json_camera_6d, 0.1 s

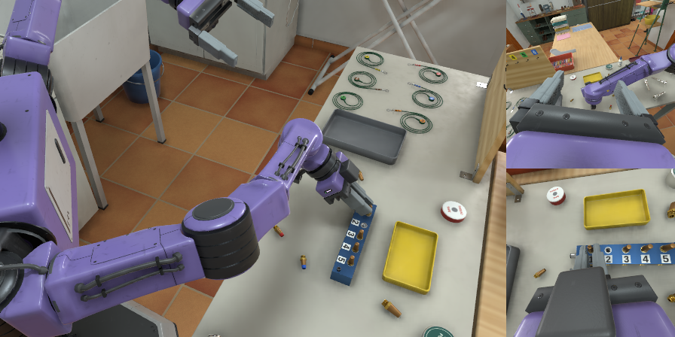R 236 79 945, 70 63 35, -29 69 -67, 12. L -7 -226 766, 79 60 -12, -60 74 -29, 94. Camera 786, 1 -69 -72
{"right": {"position": [0.236, 0.079, 0.945], "rotation": [0.659, -0.363, -0.659, -0.286, 0.690, -0.665], "gripper": 0.012}, "left": {"position": [-0.007, -0.226, 0.766], "rotation": [0.082, -0.299, -0.951, -0.604, 0.744, -0.286], "gripper": 0.094}}

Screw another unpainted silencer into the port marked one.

{"right": {"position": [0.236, 0.079, 0.945], "rotation": [0.659, -0.363, -0.659, -0.286, 0.689, -0.666], "gripper": 0.012}, "left": {"position": [-0.007, -0.226, 0.766], "rotation": [0.083, -0.299, -0.951, -0.603, 0.745, -0.286], "gripper": 0.094}}
